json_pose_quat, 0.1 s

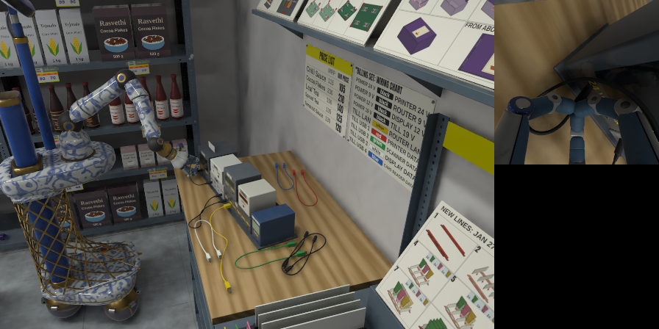R 560 -292 881, 70 -5 -71, 29 -89 35, 0, tips 0 -10 133, 4 2 131, -8 5 134. Base. Camera 61 -1916 1790, 38 80 -46, 90 -44 -2
{"arm": {"position": [0.560, -0.292, 0.881], "rotation": [0.111, 0.902, 0.205, 0.363], "gripper": 0.000, "thumb": [0.000, -0.010, 0.133], "index": [0.004, 0.002, 0.131], "middle": [-0.008, 0.005, 0.134]}, "base": [0.000, 0.000, 0.000]}

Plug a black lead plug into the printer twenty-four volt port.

{"arm": {"position": [0.562, -0.291, 0.881], "rotation": [0.111, 0.901, 0.206, 0.365], "gripper": 0.002, "thumb": [0.000, 0.003, 0.124], "index": [-0.008, -0.004, 0.120], "middle": [0.009, -0.005, 0.119]}}
